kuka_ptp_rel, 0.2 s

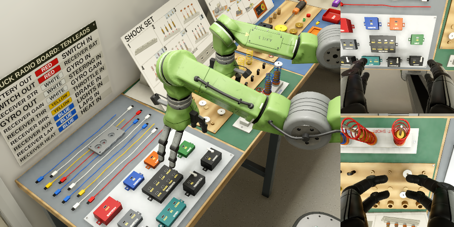R joints -24 16 28 59 133 130 65, 533 -1 64, -1 -1 -100, -4 100 -1, 34, tips 19 -25 131, 18 25 131, -18 25 130, -18 -24 131. L joints 16 -18 76 55 121 146 -165, 472 311 152, 0 0 -100, 0 -100 0, 126, tips 18 74 147, 18 -74 147, -18 -74 147, -18 74 147. Torso joints 812. Base. Camera 34 832 910, 49 -54 -69, -79 -61 -8

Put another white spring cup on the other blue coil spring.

R: PTP_REL {A1 -1.59, A2 5.36, A3 -5.80, A4 -4.08, A5 4.17, A6 -6.89, A7 7.07}
R: GRIP(34.2)
L: PTP_REL {A1 -0.05, A2 -0.23, A3 0.18, A4 0.13, A5 -0.08, A6 0.08, A7 -0.02}
